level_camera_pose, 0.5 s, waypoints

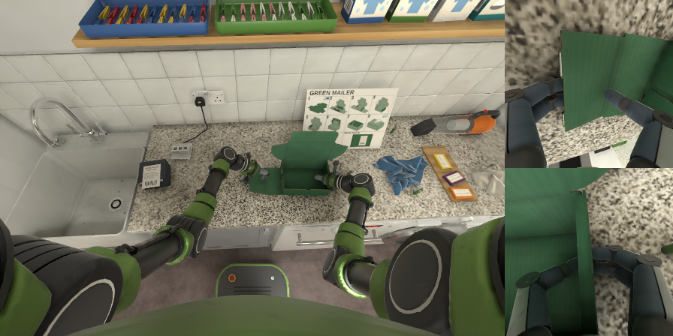R 350 881 470, 1 79 62, 100 -1 -2, 5, tips 0 -11 129, 12 11 130, -12 11 130. L 22 886 447, 28 96 0, 96 -28 0, 39, tips 0 29 129, 12 -27 131, -12 -27 130. Base. Head 0 60. Camera 895, 0 87 50, 100 0 0
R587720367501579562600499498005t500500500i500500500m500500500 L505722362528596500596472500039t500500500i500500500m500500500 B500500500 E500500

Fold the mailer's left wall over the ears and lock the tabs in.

R587723367501577564600500498000t500504497i500498499m500497499 L512713362527596504596473499039
